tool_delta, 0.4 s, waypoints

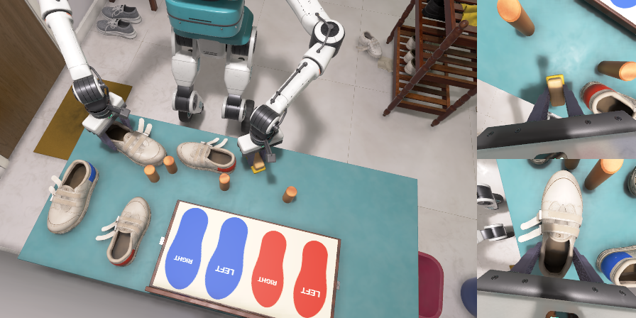R -370 922 489, 0 100 0, -48 0 -88, 76. L 92 933 415, 0 100 0, -92 0 -39, 33. Base. Camera 961, 3 91 41, 100 -3 0

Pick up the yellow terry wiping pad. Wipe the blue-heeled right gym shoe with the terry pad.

R500500485500500500490 L500500484500499499467
